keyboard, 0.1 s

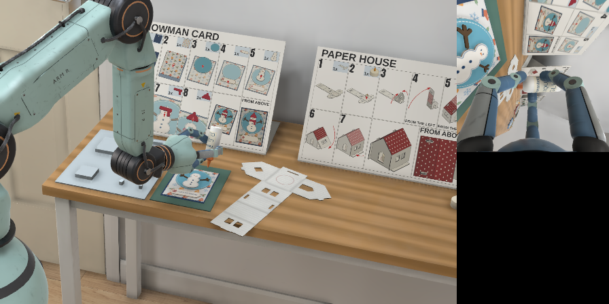R -1 920 1586, 63 24 74, 33 -94 2, 31, tips 0 -21 146, 18 11 146, -25 13 147. Base. Camera 1014, 3 50 86, 100 -5 0

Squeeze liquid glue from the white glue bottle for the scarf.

> a2 f8 w1 i6 e2 j7 x15 index 1 0 0 middle 1 1 0
